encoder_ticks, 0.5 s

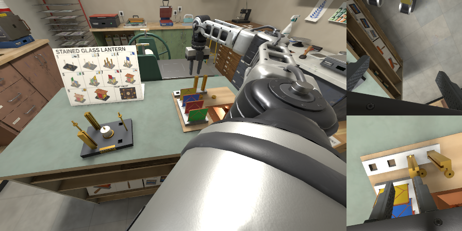R joints 95 84 -90 66 -91 95 23, 364 -627 160, 0 0 -100, -67 -75 0, 33. L joints 136 49 -94 135 -47 91 -95, 237 148 300, 0 0 -100, 0 100 0, 110. Torso joints 468. Base. Head -53 47. Camera 88 -64 461, 41 -55 -73, -80 -60 0
3125,3008,1028,2797,1008,3127,2311,33,3591,2608,978,3584,1508,3081,970,110,468,0,0,2048,1446,2579

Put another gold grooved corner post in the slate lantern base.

3111,3007,1026,2748,1007,3109,2263,33,3591,2608,978,3584,1508,3081,970,110,468,0,0,2048,1447,2579
